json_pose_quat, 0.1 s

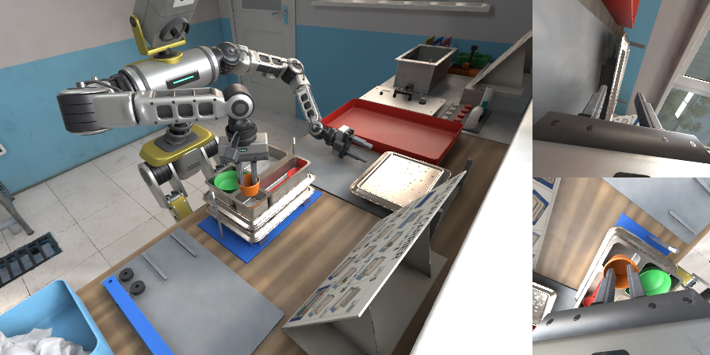R 488 -96 1005, 0 0 -100, -69 -72 0, 21. L 564 393 868, 99 3 -13, 13 0 99, 50. Base. Camera 935 -453 1448, -58 54 -61, 72 69 -7
{"right": {"position": [0.488, -0.096, 1.005], "rotation": [0.001, -0.928, 0.373, 0.001], "gripper": 0.021}, "left": {"position": [0.564, 0.393, 0.868], "rotation": [0.459, 0.523, 0.538, 0.475], "gripper": 0.050}, "base": [0.000, 0.000, 0.000]}

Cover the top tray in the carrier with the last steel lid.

{"right": {"position": [0.487, -0.097, 0.994], "rotation": [0.001, -0.929, 0.369, 0.001], "gripper": 0.024}, "left": {"position": [0.572, 0.393, 0.867]}}
